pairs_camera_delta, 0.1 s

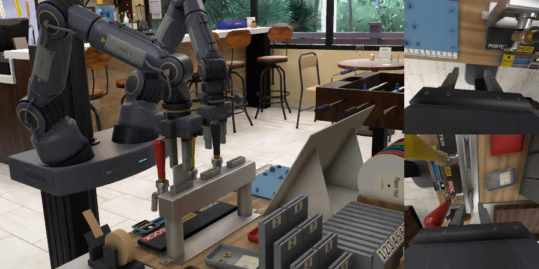R -52 70 1148, 4 97 26, 77 14 -62, 30. L 41 24 1500, 4 97 25, -64 22 -74, 60. Base. Camera 579, -4 -97 -25

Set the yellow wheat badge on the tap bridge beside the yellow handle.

R: position x=-13 y=-32 z=-13 rotation rx=+0.4 ry=+8.7 rz=+2.3 | L: position x=-19 y=+2 z=-16 rotation rx=+0.0 ry=+0.0 rz=-0.1 grip=-3
